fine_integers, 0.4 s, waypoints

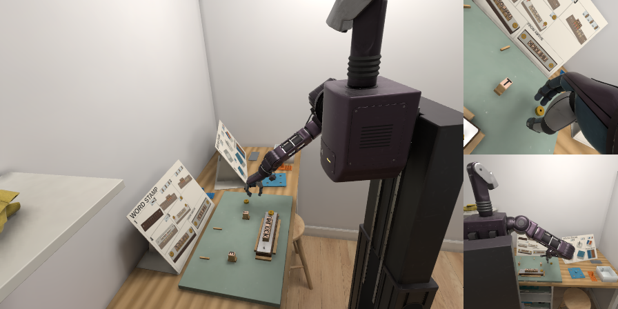R 306 -393 111, 0 0 -100, 98 -18 0, 30, tips 12 18 105, 20 60 105, 5 60 105, -9 35 54, -18 33 50. Base. Camera 324 617 835, 6 -89 -45, -99 -1 -11
30648,-39322,11149,24099,20137,-97,2959,1245,1788,10475,2004,6025,10504,482,5989,10511,-878,3472,5440,-1821,3264,4963,0,0,0

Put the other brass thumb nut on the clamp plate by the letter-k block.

33533,-43211,10901,18134,25642,27,2915,1252,1792,10480,2006,6031,10502,482,5995,10508,-878,3372,5540,-1764,3266,4910,-9,-1,-1
